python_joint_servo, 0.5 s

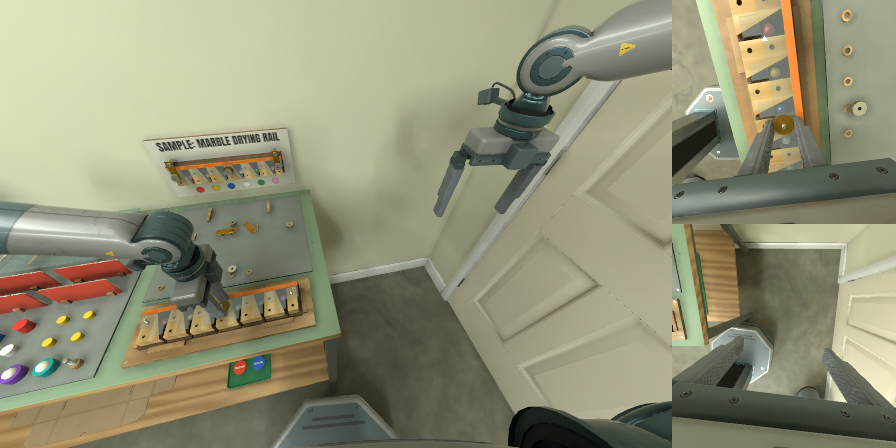R joints -26 135 29 122 -57 66 -133, 474 -322 277, 0 0 -100, 0 -100 0, 128. L joints 101 56 -120 139 -102 72 2, 402 264 53, 0 0 -100, 99 14 0, 33. Torso joints 728. Base. Camera 135 -6 599, 70 -5 -72, -7 -100 0
right.servo_j([-0.456, 2.353, 0.507, 2.129, -0.999, 1.158, -2.328])
right.gripper.move(0.128)
left.servo_j([1.770, 0.969, -2.092, 2.432, -1.774, 1.255, 0.038])
left.gripper.move(0.033)
torso.move(0.728)
base.move(0.000, 0.000, 0.000)

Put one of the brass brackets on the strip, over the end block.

left.servo_j([1.787, 0.973, -2.082, 2.437, -1.748, 1.265, 0.032])
left.gripper.move(0.060)
